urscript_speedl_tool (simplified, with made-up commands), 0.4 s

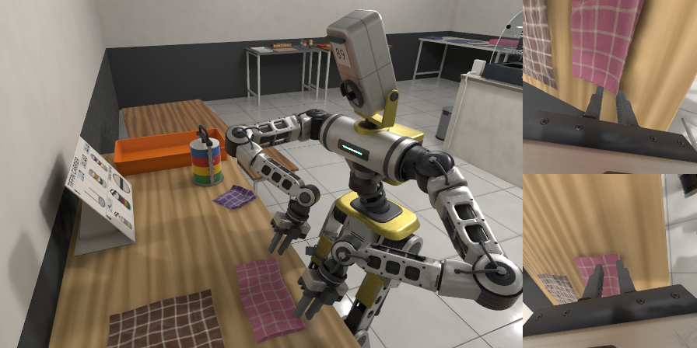R 44 713 813, -44 89 -12, 86 46 22, 24. L 105 714 574, -44 89 -12, 86 46 23, 24. Base. Camera 760, 0 48 88, 100 0 0

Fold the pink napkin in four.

right: speedl(in_tool([0.001, 0.005, -0.014, -0.10, -0.01, 0.00]), a=5)
right: rq_move(199)
left: speedl(in_tool([0.001, 0.005, -0.015, -0.10, 0.00, 0.00]), a=5)
left: rq_move(199)
set_base([0.000, 0.000, 0.000])
